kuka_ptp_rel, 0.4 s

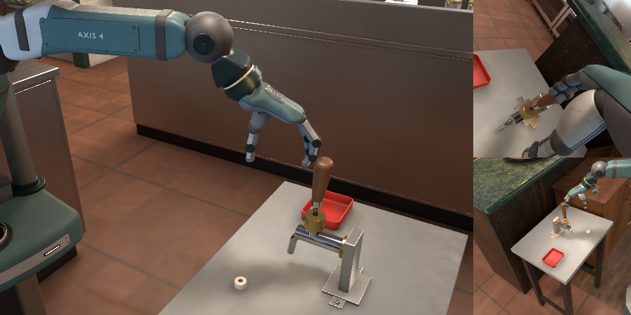R joints -34 18 74 50 0, 563 352 1093, 1 0 -100, 83 55 1, 83, tips 15 -3 124, 24 97 126, 7 92 125. Torso joints 487. Camera 969 -236 1490, -57 66 -49, 76 65 -1

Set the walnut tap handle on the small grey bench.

PTP_REL {A1 2.34, A2 1.12, A3 -1.64, A4 0.84, A5 -0.33}
GRIP(84.7)
SET_middle({middle_x -0.1, middle_y 5.4, middle_z -0.1})
